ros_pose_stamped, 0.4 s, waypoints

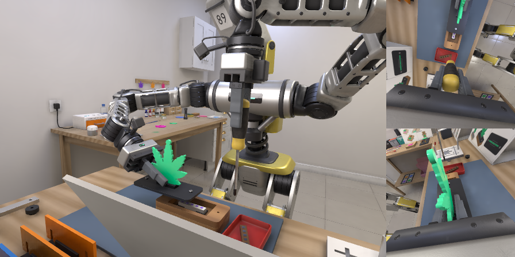R 432 -69 86, -5 87 -50, 100 6 0, 19. L 422 110 254, -1 0 -100, -100 -5 1, 29. Base. Camera 839 275 314, -82 -54 -18, -55 83 3
right_pose: {position: {x: 0.4324, y: -0.0690, z: 0.0863}, orientation: {x: -0.593, y: -0.630, z: -0.345, w: 0.363}}
right_gripper: {position: 0.0190}
left_pose: {position: {x: 0.4216, y: 0.1101, z: 0.2536}, orientation: {x: 0.724, y: -0.690, z: -0.002, w: 0.004}}
left_gripper: {position: 0.0288}
base: {forward: 0.0000, left: 0.0000, turn_left: 0.000}

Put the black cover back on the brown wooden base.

right_pose: {position: {x: 0.4311, y: 0.0007, z: 0.0772}, orientation: {x: -0.593, y: -0.631, z: -0.345, w: 0.363}}
right_gripper: {position: 0.0000}
left_pose: {position: {x: 0.4214, y: 0.1101, z: 0.2539}, orientation: {x: 0.724, y: -0.690, z: -0.002, w: 0.004}}
left_gripper: {position: 0.0191}
base: {forward: -0.0001, left: 0.0000, turn_left: 0.000}
